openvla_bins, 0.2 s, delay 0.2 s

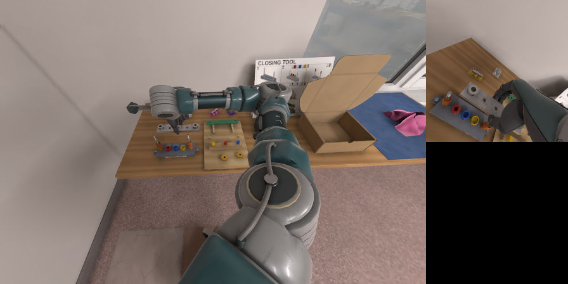R -148 -61 598, 2 64 77, -5 -77 64, 30, tips 15 24 124, 23 69 125, 6 69 126, -10 42 56, -22 42 51. Base. Head -54 50. Camera 569, -2 -63 -77

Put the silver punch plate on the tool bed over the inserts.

124 133 129 128 128 128 42 128 128 128 128 128 128 128 128 128 128 128 128 128 128 128 128 128 128 128 128
